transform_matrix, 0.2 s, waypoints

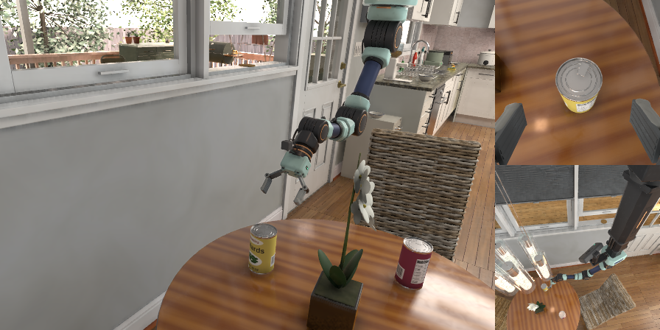R 629 -252 931, 67 -27 -70, -37 -93 0, 96. Base. Camera 1526 -132 1383, -90 -22 -37, -25 97 5
matrix: 0.648 -0.370 0.666 0.629 -0.255 -0.929 -0.267 -0.252 0.718 0.003 -0.696 0.931; gripper: 0.096
base: 0.000 0.000 0.000

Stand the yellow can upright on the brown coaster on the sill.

matrix: 0.650 -0.367 0.666 0.629 -0.250 -0.930 -0.268 -0.252 0.717 0.008 -0.697 0.890
base: 0.000 0.000 0.001
